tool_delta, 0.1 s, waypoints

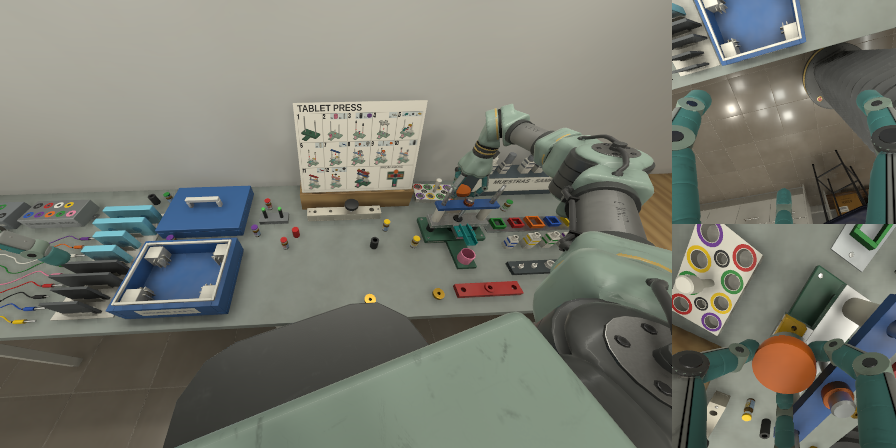R 425 527 567, -1 100 0, 5 0 -100, 48, tips 0 -34 145, 27 17 145, -26 16 144. L -408 228 109, 0 100 0, 95 0 31, 142, tips 0 82 147, 71 -41 147, -71 -41 147. Base. Camera 679, 0 78 63, 100 0 0

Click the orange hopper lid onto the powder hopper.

R498502503500501500485t500525491i473483486m526484487 L501500500500500500500 B500501500
